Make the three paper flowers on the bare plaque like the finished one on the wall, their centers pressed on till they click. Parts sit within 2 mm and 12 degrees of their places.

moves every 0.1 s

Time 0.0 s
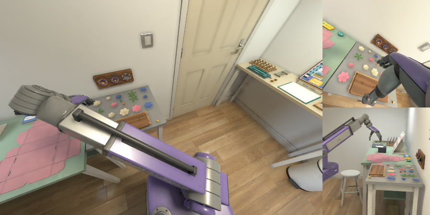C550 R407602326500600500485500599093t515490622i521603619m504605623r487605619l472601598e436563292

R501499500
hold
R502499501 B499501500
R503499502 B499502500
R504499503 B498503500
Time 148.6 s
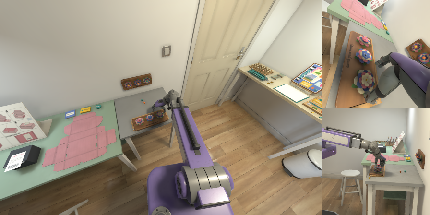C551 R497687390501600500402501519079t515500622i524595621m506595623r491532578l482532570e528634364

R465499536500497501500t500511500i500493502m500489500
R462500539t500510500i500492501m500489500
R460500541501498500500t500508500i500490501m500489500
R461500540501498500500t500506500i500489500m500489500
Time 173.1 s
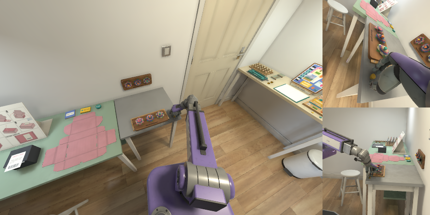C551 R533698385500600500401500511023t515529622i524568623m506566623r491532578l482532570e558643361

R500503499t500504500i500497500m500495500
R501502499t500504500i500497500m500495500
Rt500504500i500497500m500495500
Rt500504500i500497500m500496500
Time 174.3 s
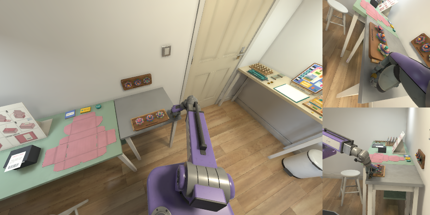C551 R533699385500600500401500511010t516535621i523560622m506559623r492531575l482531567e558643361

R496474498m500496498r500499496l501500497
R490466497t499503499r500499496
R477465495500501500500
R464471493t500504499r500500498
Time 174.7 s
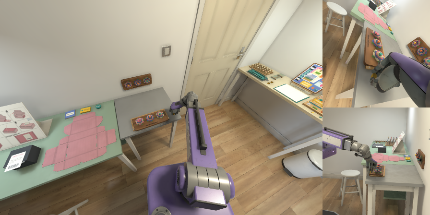C551 R529687384500600500401500511010t516534622i523560622m507558623r492530571l482531564e554634359

R453481490t500505499i500499500r500500497l501500499
R447490489500501500500t500506499
R446496489r500500497l501500499
R444498488m499496498
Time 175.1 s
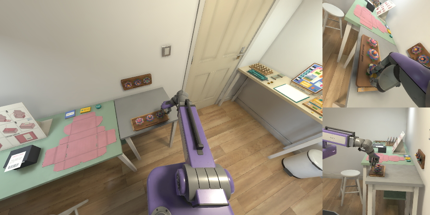C551 R512682380501600500401501512009t516535622i523560622m507558623r492530570l483531562e538629355

R445499488500501501500
R445500488
R445500488
R444500488500501501500
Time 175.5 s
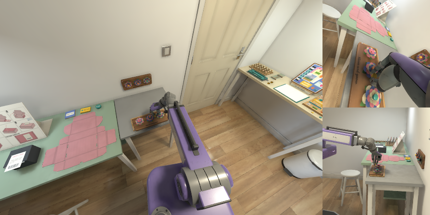C551 R488682375501600500401501513009t516535622i523560622m506558623r492530569l483531562e521629351

R445499489
R446500489
R450501490500501501500
R455503491
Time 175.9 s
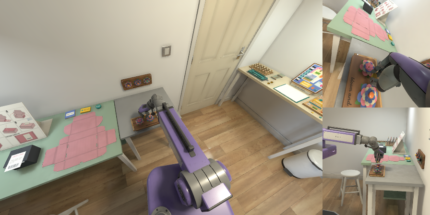C551 R466682371501600500401501514009t516535622i523560622m506558623r492530569l483531562e503629348

R468505493
R481507495
R493505498
hold
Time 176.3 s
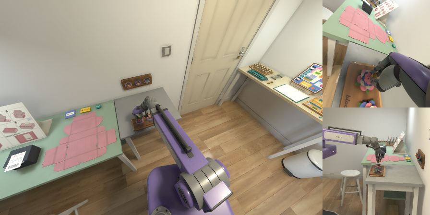C551 R457685369501600500401501515009t516535622i523560622m506558623r492530569l483531562e496631347

hold
R501499500
hold
R501501500
R502506499
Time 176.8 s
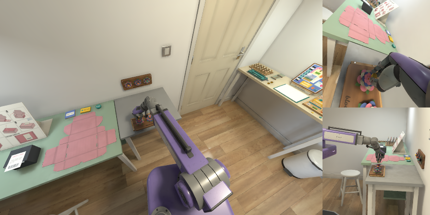C551 R457685369500600500401500515009t516535622i523560622m506558623r492530569l483531562e496632347

R502509499t499505498i500498500r500500498l501500500
R501509499
R501507500
R501505500
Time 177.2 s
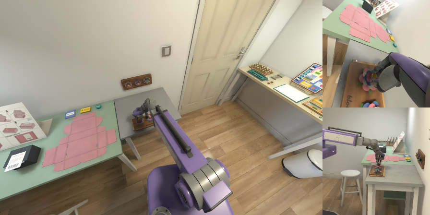C551 R457689369500600500401500515009t515535622i524559622m506558623r492530568l483531561e496634347

R501504500
R501503499
R501502499
hold
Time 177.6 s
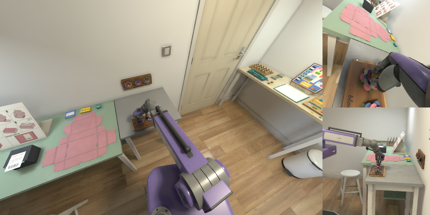C551 R457690369500600500401500515009t515535622i524559622m506558623r492530568l483531561e496636347

hold
hold
Rt500503499i500499500m500498499r500500499
R501498500t501500500i500501500m500501500r500500501l500500501
Rt500499500r499500500l499500500
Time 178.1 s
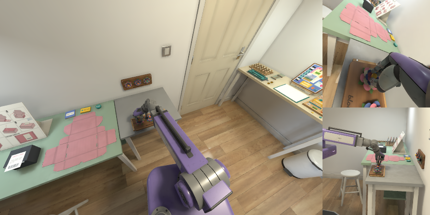C551 R457690369500600500401500515010t515534622i524560622m506559623r493529569l483531561e496636347

R501499500i500501500r500500499l500500499
Rt500499500i500501500m500501500r500500499l501500500
Rt500499500i500502500l501500500
Rt500495500i500505501m500505500r500500501l500500501
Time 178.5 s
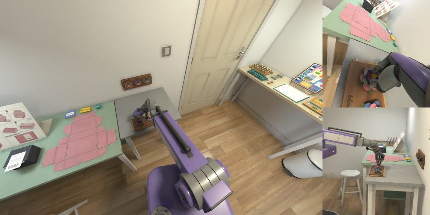C551 R457690369500600500401500515013t515533622i524562623m506560623r492529568l483531561e496636347

Rt500494500i500507500m500507500r499500503l500500502
Ri500505500m500507500r499501507l500502504
Rr499501507l500501507
R501495499r500501505
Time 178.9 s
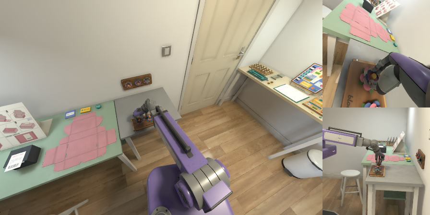C551 R457690369500600500401500515025t515527622i524567623m506568623r491530576l482532567e496636347

R501490500r500501503l500500505
R504487500l500501502
R508489501l500501502
R512493503
